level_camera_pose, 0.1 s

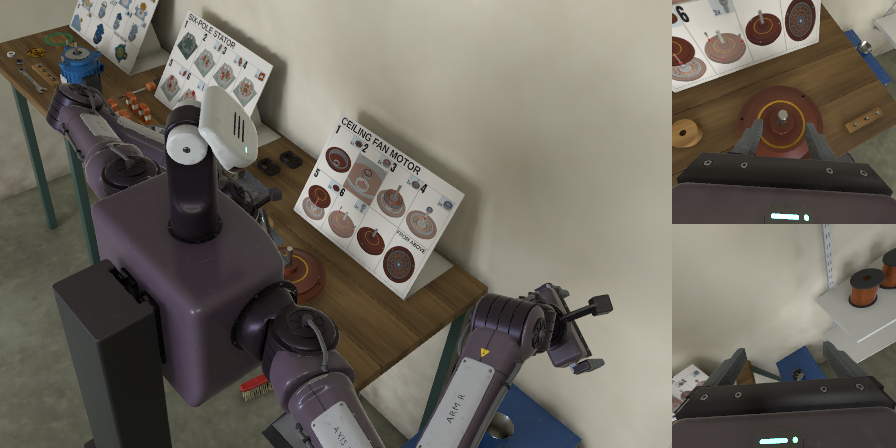R 464 839 716, 66 57 49, 35 33 -87, 110. L -31 1143 1161, 58 81 13, 22 -1 -97, 60. Base. Camera 1266, 6 67 74, 100 -9 0
R616710429566557549535533413110 L492786540558581513522499403060 B500500500

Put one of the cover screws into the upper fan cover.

L493776536549586513532496405024
